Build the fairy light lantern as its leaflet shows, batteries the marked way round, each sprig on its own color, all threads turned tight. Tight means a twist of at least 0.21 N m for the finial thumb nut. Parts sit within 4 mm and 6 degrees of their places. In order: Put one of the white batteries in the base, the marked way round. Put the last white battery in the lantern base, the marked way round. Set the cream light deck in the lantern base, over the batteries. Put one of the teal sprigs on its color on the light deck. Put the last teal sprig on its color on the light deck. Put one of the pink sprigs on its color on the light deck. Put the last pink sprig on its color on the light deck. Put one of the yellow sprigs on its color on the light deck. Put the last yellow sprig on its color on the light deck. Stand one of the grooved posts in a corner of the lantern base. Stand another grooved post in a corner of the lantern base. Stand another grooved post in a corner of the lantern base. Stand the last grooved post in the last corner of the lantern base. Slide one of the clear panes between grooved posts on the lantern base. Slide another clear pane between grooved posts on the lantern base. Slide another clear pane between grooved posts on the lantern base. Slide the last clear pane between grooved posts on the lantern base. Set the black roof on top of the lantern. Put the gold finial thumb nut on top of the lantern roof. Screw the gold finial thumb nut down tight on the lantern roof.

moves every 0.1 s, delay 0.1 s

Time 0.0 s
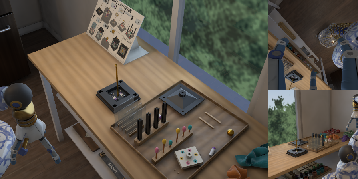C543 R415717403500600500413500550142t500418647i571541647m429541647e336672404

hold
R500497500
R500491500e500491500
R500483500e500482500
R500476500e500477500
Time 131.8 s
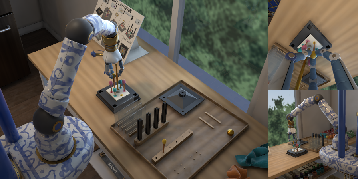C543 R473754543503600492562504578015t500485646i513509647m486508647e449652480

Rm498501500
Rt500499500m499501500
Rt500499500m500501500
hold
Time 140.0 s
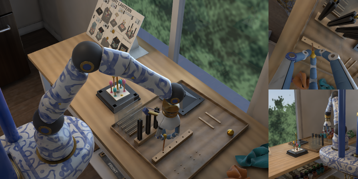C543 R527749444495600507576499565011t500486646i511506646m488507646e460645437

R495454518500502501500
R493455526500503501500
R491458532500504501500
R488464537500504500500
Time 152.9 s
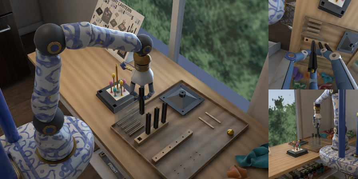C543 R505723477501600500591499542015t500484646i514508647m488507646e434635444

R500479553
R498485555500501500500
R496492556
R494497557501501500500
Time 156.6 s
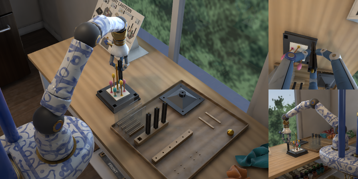C543 R481756559500600499594501535015t500484646i514507647m488507647e454661490

R500505499
hold
R500500500t501507497m506497497
hold
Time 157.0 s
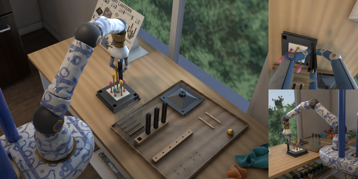C543 R481757559500600499594501535015t500484647i514508647m487507647e455662490

Rt501505498i493495497m504497498
Rt500502499i498498499m502499499
Rt500499500i501500500m499500500
Rt500499500i501501500m499501500
Rt500498500i501501500m498501500
Rt500498500i502501500m498501500
Rt500494500i505503500m494504500
Rt500494500m494504500
hold
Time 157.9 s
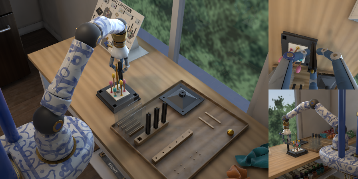C543 R481757559500600499594501535022t500480647i517509647m484509647e455662490

hold
hold
hold
R500495500
R500488500t500499500i501501500m499501500
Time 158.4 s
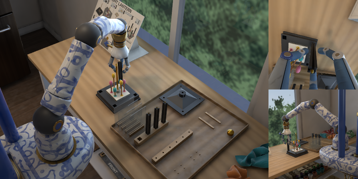C543 R481757559500600499594501535032t500476647i521511647m480512647e455662490

R500478499
R501470498
R506466494i500501499
R512467488i500500499
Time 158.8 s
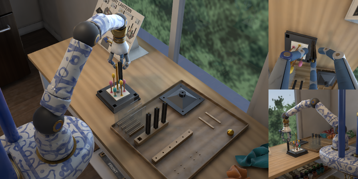C543 R481749558500600499594500535034t500475647i522512647m479513647e453659488

R521470477
R527474466
R529479458
R529484454e504484468
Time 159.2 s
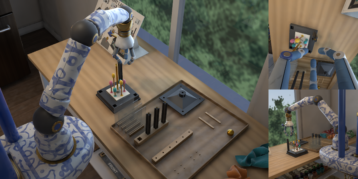C543 R490735547500600500594500535034t500475647i521512646m479513647e453651476

R526489451500499500500e501485468
R523493448500498500500
R518497447499498500500
R516500446499498500500
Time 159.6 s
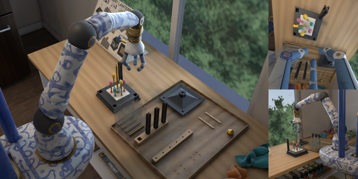C543 R500731526500600500593500536034t500475647i521512646m479513647e452645463

R515502445499497500500
R513504445500497500500
R512506445500498500500
R511508445499498500500
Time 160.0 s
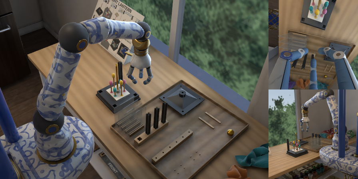C543 R505732506500600500592500540034t500475647i521512646m479513647e448641455

R511510446499498500500
R511511448499498500500
R510512454500498500500
R509512463
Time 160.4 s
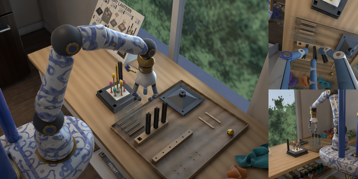C543 R509736483500600500590500543034t500475647i521512646m479513647e445638448

R506510476499499500500
R504507487
R502505494
hold
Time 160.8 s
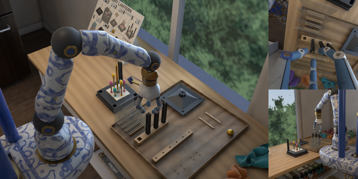C543 R512741471500600500590500544034t500475647i521512646m479513647e446639445

hold
hold
R500504500
R500510500
R500518499
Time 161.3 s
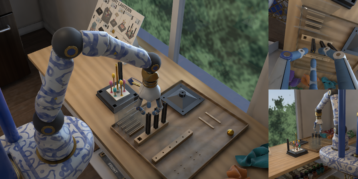C543 R512742471500600500590500544034t500475647i521512646m479513647e446639445

R501524499500501500500
R500529499
R500529500
R500523500
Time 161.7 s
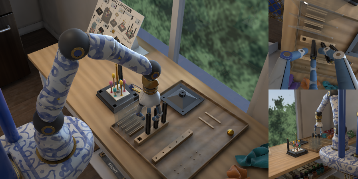C543 R512753470500600500590500543034t500475647i521512646m479513647e453642447

R500515500
hold
R500501500
hold
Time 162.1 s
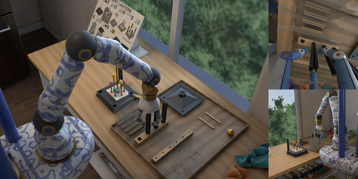C543 R512759470500600500590500543034t500475647i521512646m479513647e456643447

Rt500505500i496498500m505497500
hold
Rt500506500m505497500
Rt500506500i496498500m505497500
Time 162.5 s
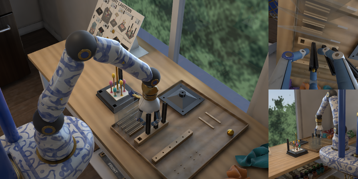C543 R512759470500600500590500543026t500479647i519511646m482511647e455643447

Rt500505500i496498500m505497500
Rt500505500i496498500m505497500
Rt500506500i496497500m505497500
Rt500501499i499499499m502499499
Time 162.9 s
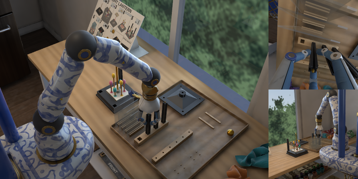C543 R512758470500600500590500543016t500485647i516509647m487508648e455643447

Rt500504497i494496497m506496496
Rt500507496i490494495m509494494
Ri491495495
Rt500506498i492496497m507497497
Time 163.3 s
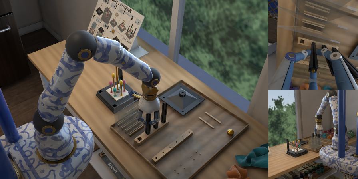C543 R512759470500600500590500543014t500485646i515509647m488507646e455643447

Rt500504498i494496497m505498497
hold
hold
R500495500
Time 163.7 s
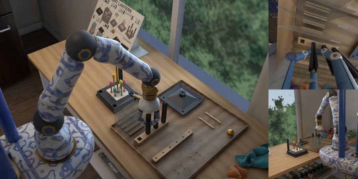C543 R512759470500600500590500543015t500485646i515509647m488507646e455643447

R500489500
R500483500
R500478500
R500471502t500506497i493495496m507497497
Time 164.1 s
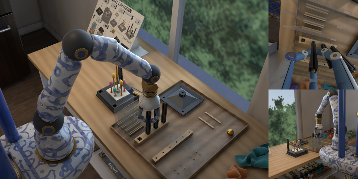C543 R512752471500600500590500543015t500485646i515509647m488507646e452641446

R500465506i492495496
R501457513i491494495
R501453520m508496497
R499453527
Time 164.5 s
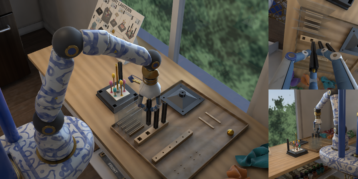C543 R513735475500600500590500543014t500485646i515509646m488507646e445638446

R496455532
R493460537
R488465541
R481474544
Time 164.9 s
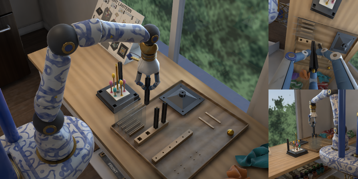C543 R510718490500600500590500543014t500485646i515508646m489507647e442638449

R474482545
R468492543500501500500
R463499541
R459504538501502501500
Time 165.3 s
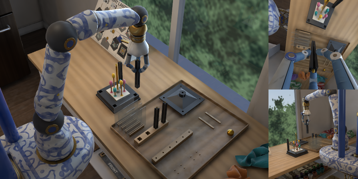C543 R497713509501600499591500542014t500485646i515508646m489507647e440638453

R458507535
R457509533500501501500
R456511531500502501500
R455514530
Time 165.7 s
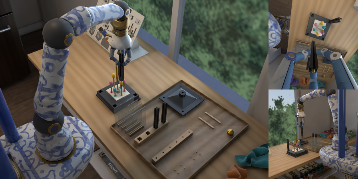C543 R479717524500600499592501540014t500485646i515508646m489507647e437638457

R455516528e499502509
R457521526501501500500
R461527524501502501500
R468536520
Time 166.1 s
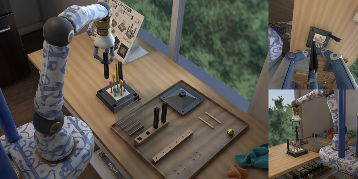C543 R464725534500600500592500538014t500485646i515508646m489507647e437638460

R477543515
R487542509
R494537504
R499526500
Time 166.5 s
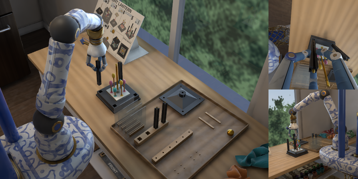C543 R455742540499600500593501538014t500485646i515508646m489507647e440642468

R500515499
R500506499
R500502500
hold
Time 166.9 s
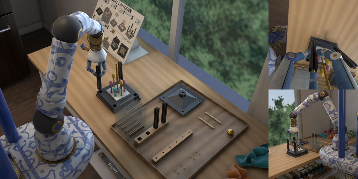C543 R455748540499600500593501538014t500485646i515508646m489507647e441644471

R501500500
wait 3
R500500500500501499500
R500501499500503499500
R500503499499505499500
